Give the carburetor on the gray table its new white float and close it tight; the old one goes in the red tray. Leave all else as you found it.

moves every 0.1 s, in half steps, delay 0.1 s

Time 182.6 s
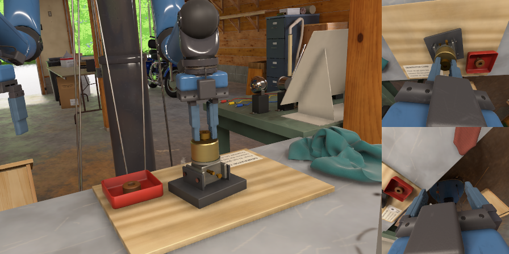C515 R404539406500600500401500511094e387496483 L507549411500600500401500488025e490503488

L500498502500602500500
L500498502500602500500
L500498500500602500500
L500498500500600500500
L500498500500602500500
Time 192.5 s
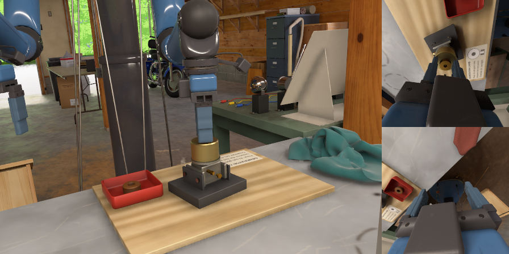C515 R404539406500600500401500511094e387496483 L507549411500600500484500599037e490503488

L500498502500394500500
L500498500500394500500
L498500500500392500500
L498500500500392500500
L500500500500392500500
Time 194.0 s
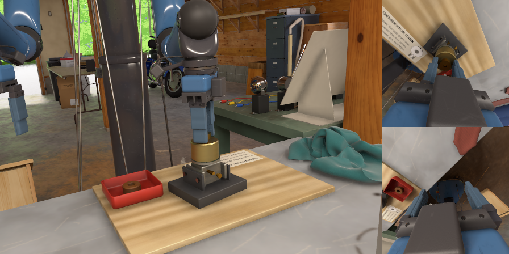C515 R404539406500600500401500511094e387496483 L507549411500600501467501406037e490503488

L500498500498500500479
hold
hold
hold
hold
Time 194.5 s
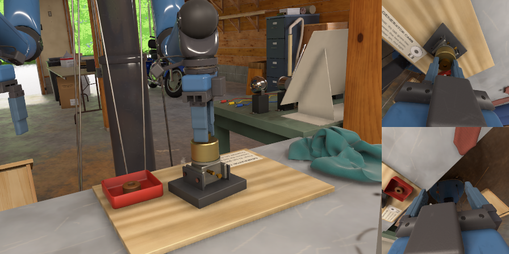C515 R404539406500600500401500511094e387496483 L507549411500600500467500406026e490503488

hold
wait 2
L500500500500546500500
L500500500500592500500
L500500500500606500500
L500500500500608500500
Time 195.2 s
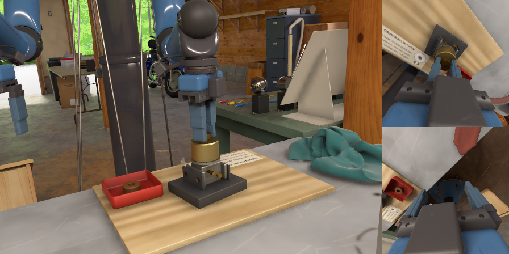C515 R404539406500600500401500511094e387496483 L507549411500600500437500422025e490503488

L500500500500608500500
L500500500500608500500
L500500500500608500500
L500500500500604500500
L500500500500590500500
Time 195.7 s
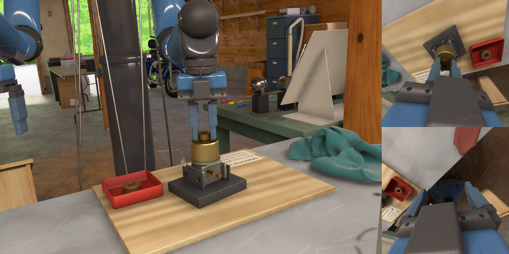C515 R404539406500600500401500511094e387496483 L507549411500600500401500515025e490503488

L500500500500574500500
L500500500500560500500
L500500500500550500500
L500500500500546500500
L500500500500544500500
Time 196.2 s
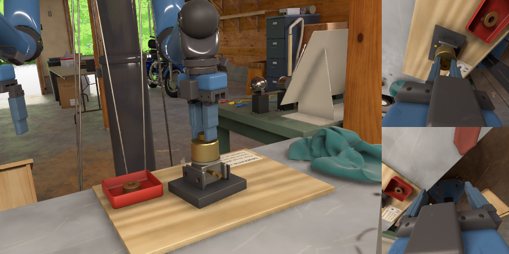C515 R404539406500600500401500511094e387496483 L507549411500600500433500574025e490503488

L500500500500544498500
L500500500500546498500
L500500500500546500500
L500500500500544500500
L500500500500532500500
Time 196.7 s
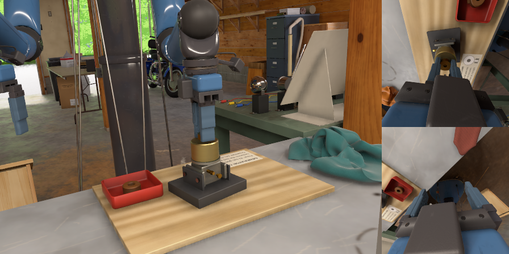C515 R404539406500600500401500511094e387496483 L507549411500600500470500595025e490503488

L500500500500522500500
L500500500500518500500
L500500500500500500500
hold
hold
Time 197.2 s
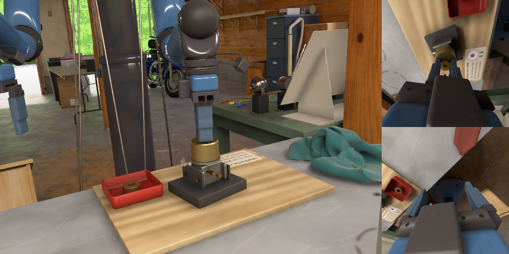C515 R404539406500600500401500511094e387496483 L507549411500600500487500599025e490503488

hold
hold
L500500500500496500515
hold
hold
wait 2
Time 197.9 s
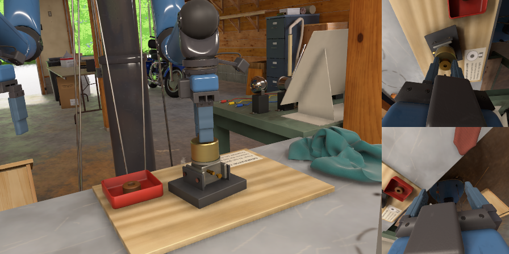C515 R404539406500600500401500511094e387496483 L507549411500600500485500599039e490503488

hold
hold
L500486500
L500468500500500500540
L500454502496500499540
L499446506487500497540
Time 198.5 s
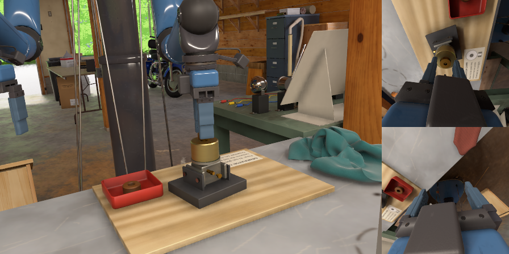C515 R404539406500600500401500511094e387496483 L507546411500600500485500599040e490503487

L497446515483500496540
L493450524480500494538
L491456533478500495500
L489464542478500495500
L491474541483500496500
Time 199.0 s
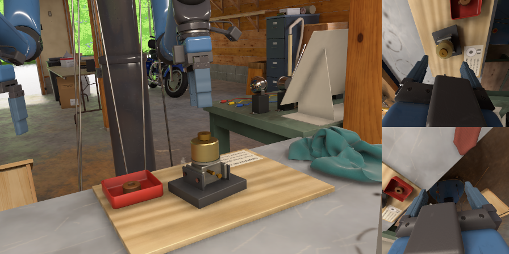C515 R404539406500600500401500511094e387496483 L505532416504599483485517597088e488506497

L492482537487500497500
L495492522
L497498507
L500500500
hold
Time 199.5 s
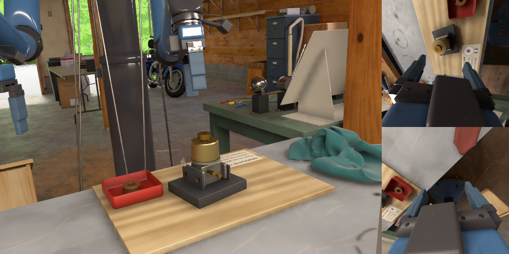C515 R404539407500600500401500511094e387496483 L504528424506596473486527595094e486507509

hold
hold
hold
hold
hold
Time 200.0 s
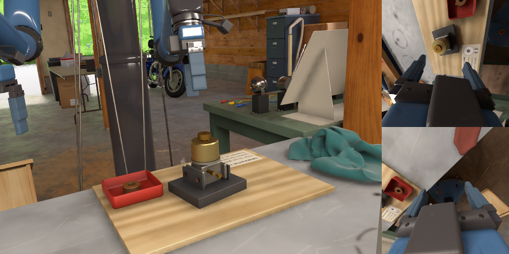C515 R404539406500600500401500511094e387496483 L504528423506596473486527595094e486507509

hold
hold
hold
hold
hold
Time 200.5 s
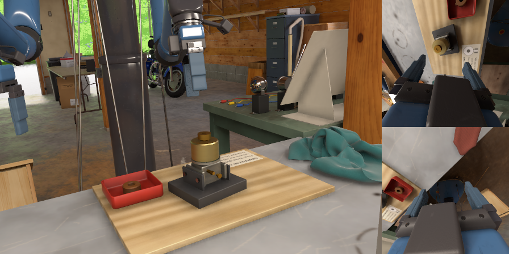C515 R404539406500600500401500511094e387496483 L504528423506596473486527595094e486507509

hold
hold
hold
hold
hold
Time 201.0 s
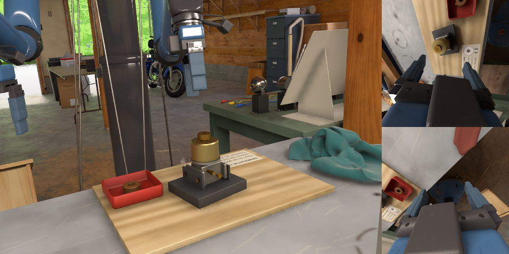C515 R404539406500600500401500511094e387496483 L504528423506596473486527595094e486507509

done
